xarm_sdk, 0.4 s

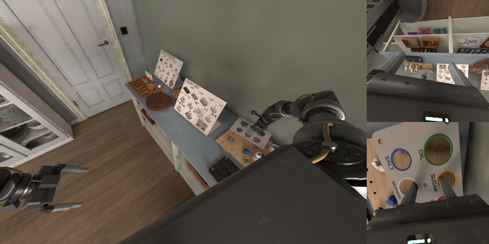R 380 -724 72, 21 7 -98, 36 -93 0, 53. L 389 248 319, -7 -57 -82, 99 -13 0, 110. Base. Camera 120 -36 814, 58 -29 -76, -45 -89 0
right.set_servo_cartesian([380.2, -724.1, 71.6, 179.7, -12.7, 21.0])
right.set_gripper_position(413)
left.set_servo_cartesian([389.4, 248.4, 318.9, 179.8, 35.1, 82.4])
left.set_gripper_position(850)
base.move(0.0, 0.0, 0.0)

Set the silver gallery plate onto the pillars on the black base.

right.set_servo_cartesian([367.7, -683.8, 118.3, 179.8, -13.0, 17.9])
right.set_gripper_position(338)
left.set_servo_cartesian([388.8, 249.5, 318.8, 179.8, 35.2, 82.3])
